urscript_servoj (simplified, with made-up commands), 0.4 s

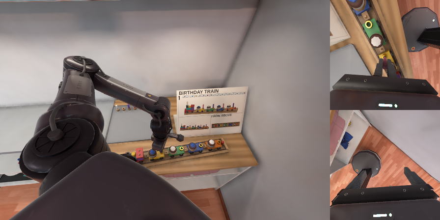R joints 27 121 -29 144 -68 17 132, 264 -361 272, 0 0 -100, 0 -100 0, 110. L joints 86 69 -116 127 -66 -19 76, 315 263 98, 0 0 -100, -92 -38 0, 11. Torso joints 771. Base. Head 42 48. Camera 112 53 720, 49 45 -74, 67 -74 0
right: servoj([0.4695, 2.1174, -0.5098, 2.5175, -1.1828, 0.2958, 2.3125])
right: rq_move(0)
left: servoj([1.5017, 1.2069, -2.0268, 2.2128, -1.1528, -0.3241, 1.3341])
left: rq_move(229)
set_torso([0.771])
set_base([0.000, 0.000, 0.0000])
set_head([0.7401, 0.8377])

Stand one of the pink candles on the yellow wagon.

left: servoj([1.4944, 1.2043, -2.0287, 2.2075, -1.1452, -0.3289, 1.3295])
left: rq_move(238)
set_base([0.000, 0.000, -0.0002])
